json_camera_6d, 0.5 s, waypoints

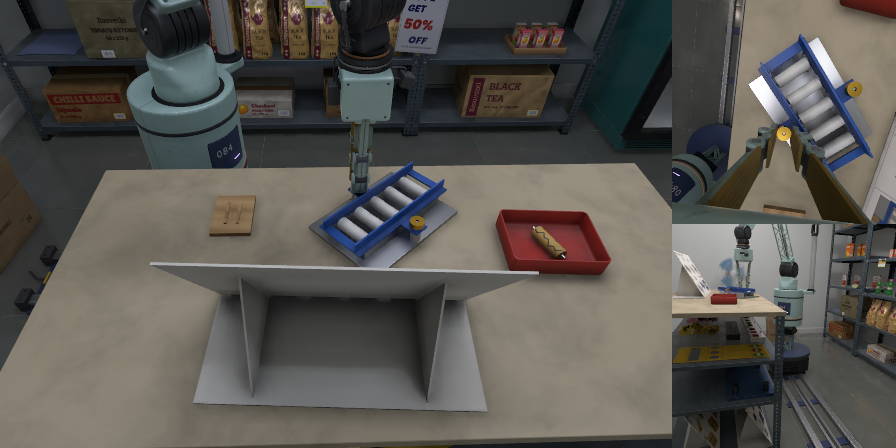R 45 -95 904, -1 70 71, 5 71 -70, 26. Base. Camera 1495, 1 -70 -71
{"arm": {"position": [0.045, -0.095, 0.904], "rotation": [0.999, -0.033, 0.042, 0.053, 0.711, -0.701], "gripper": 0.026}, "base": [0.000, 0.000, 0.000]}

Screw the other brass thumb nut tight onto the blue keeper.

{"arm": {"position": [0.045, -0.096, 0.903], "rotation": [0.978, 0.158, -0.139, -0.210, 0.691, -0.692], "gripper": 0.000}, "base": [0.000, 0.000, 0.000]}
